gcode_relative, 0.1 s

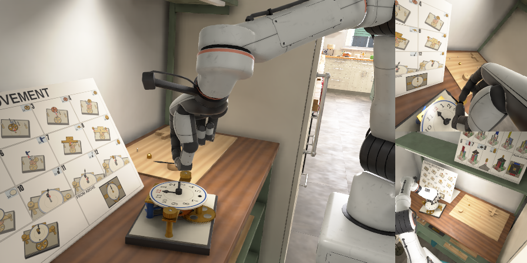R 492 346 116, 8 -3 -100, 62 -78 7, 0, tips 25 50 154, 26 79 157, 9 63 91, -15 59 82, -31 58 74. Camera 186 929 390, 40 -87 -29, -90 -44 7

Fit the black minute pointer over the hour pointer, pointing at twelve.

G91 G1 X-2.9 Y3.9 Z-5.5 A-0.2 B-0.1 C-0.7 S0.0
